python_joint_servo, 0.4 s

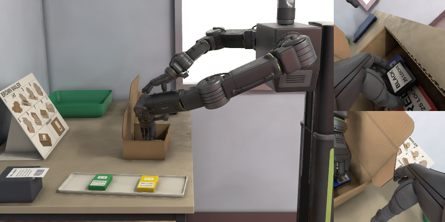R joints 86 65 -103 120 34 -47 67, 532 -220 965, 21 4 -98, 95 21 22, 81, tips 12 -10 103, 17 90 104, 3 90 105, -11 90 102, -24 88 86. L joints 66 6 -85 47 107 -58 -70, 555 -53 829, 0 -1 -100, 13 99 -1, 62, tips 12 -1 104, 18 -76 105, 3 -76 105, -11 -77 102, -24 -78 91. Torso joints 748. Base. Camera 608 1762 1425, -6 -97 -25, -100 7 -2
right.servo_j([1.496, 1.138, -1.793, 2.095, 0.586, -0.822, 1.178])
right.gripper.move(0.081)
right.move_thumb(0.012, -0.010, 0.103)
right.move_index(0.017, 0.090, 0.104)
right.move_middle(0.003, 0.090, 0.105)
right.move_ring(-0.011, 0.090, 0.102)
right.move_little(-0.024, 0.088, 0.086)
left.servo_j([1.154, 0.101, -1.478, 0.813, 1.867, -1.007, -1.227])
left.gripper.move(0.062)
left.move_thumb(0.012, -0.001, 0.104)
left.move_index(0.018, -0.076, 0.105)
left.move_middle(0.003, -0.076, 0.105)
left.move_ring(-0.011, -0.077, 0.102)
left.move_little(-0.024, -0.078, 0.091)
torso.move(0.748)
base.move(0.000, 0.000, 0.000)

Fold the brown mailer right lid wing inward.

right.servo_j([1.421, 0.957, -1.783, 2.079, 0.353, -0.944, 1.416])
right.move_thumb(0.013, -0.010, 0.103)
right.move_index(0.017, 0.089, 0.105)
right.move_little(-0.024, 0.087, 0.086)
left.servo_j([1.143, 0.089, -1.475, 0.781, 1.872, -1.010, -1.251])
left.gripper.move(0.061)
left.move_thumb(0.012, -0.004, 0.105)
left.move_middle(0.003, -0.078, 0.106)
left.move_ring(-0.010, -0.077, 0.102)
left.move_little(-0.023, -0.078, 0.091)
torso.move(0.747)
